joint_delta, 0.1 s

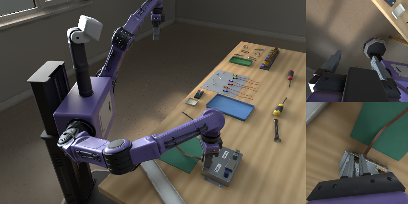R joints 117 37 71 73 72 117 164, 588 -237 52, 0 0 -100, -17 98 0, 16. L joints 155 -13 -78 74 85 -143 -10, 333 483 309, 0 0 -100, 0 -100 0, 94. Torso joints 521. Base. Camera 461 -931 796, -9 82 -56, 99 10 -2

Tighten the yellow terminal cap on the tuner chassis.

R507497487494511495323500 B500500500
